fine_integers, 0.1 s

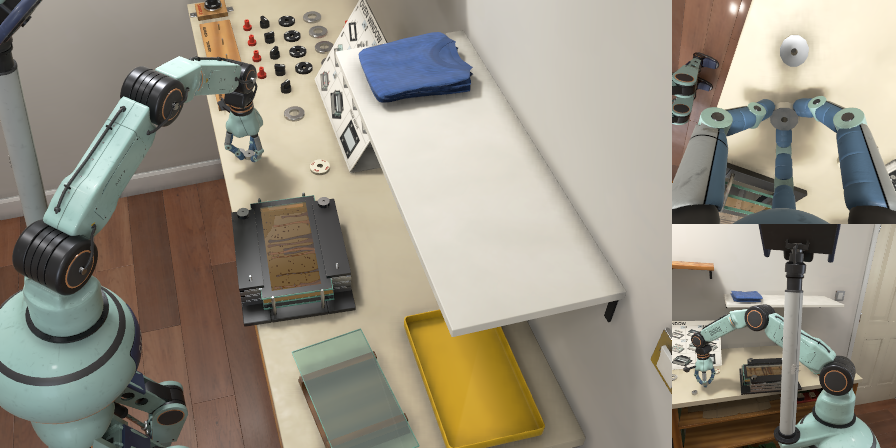R 409 486 51, 0 -1 -100, 100 0 0, 22, tips 0 -19 146, 17 9 146, -16 9 146. Base. Camera 296 -1136 1491, 14 67 -73, 97 -24 -3
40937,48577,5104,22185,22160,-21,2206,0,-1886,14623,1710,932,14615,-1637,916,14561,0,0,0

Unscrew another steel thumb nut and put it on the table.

40983,48577,2661,22162,22204,59,721,0,-305,13832,-257,-218,13510,156,-85,13529,-5,1,0
